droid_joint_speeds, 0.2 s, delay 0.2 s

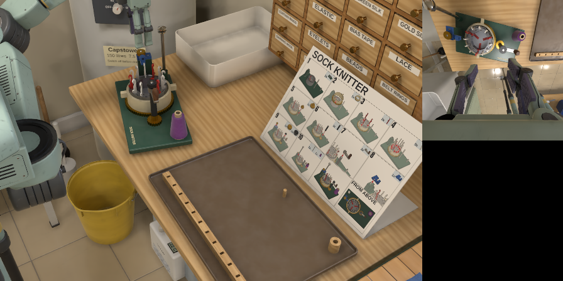R joints -88 113 64 86 67 115 -7, 590 311 300, 0 0 -100, -2 -100 0, 60. Torso joints 607. Base. Camera 195 -811 1016, 35 64 -68, 88 -47 2

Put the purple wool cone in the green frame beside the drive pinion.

done
